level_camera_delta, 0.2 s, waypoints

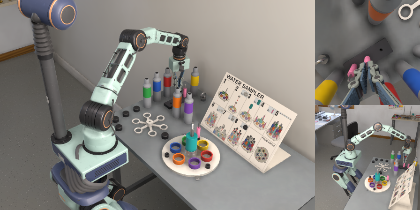R 110 1166 1743, 0 100 0, -93 0 -36, 4. Base. Camera 1264, 0 59 81, 100 0 0

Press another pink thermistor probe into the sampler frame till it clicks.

R500469499500500500496 B500500500
